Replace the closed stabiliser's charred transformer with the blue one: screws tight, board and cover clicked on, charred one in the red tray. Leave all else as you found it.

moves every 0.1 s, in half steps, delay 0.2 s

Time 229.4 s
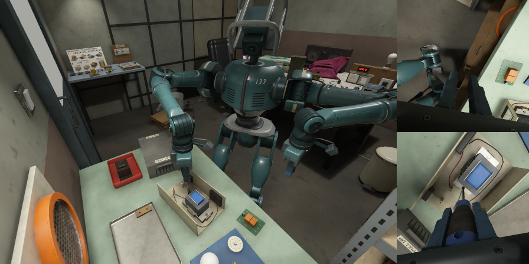C534 R482629369500600500489500401031e457560439 L575626368499600500428500431017e650566378

R501504498500570500500
R502504501500526500500
hold
R500504500
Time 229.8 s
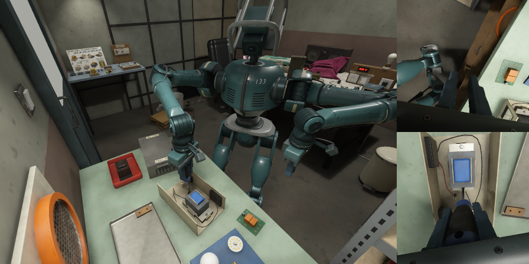C534 R482629369500600500440500420031e458558438 L575626368499600500428500431017e650566378

hold
R500498500
R500492500500492500500
R500492500500452500500
R500494500500408500500
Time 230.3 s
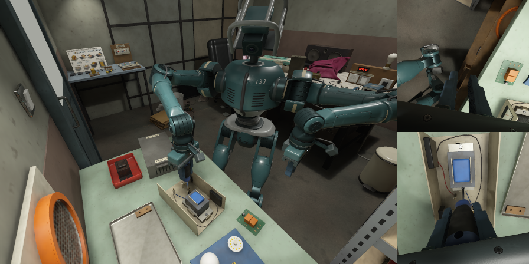C534 R482629369500600500442500419031e457558439 L575626368499600500428500431017e650566378

R500498500498386499500
R498500499498384499500
R498500499499384502500
R500500500499382502500
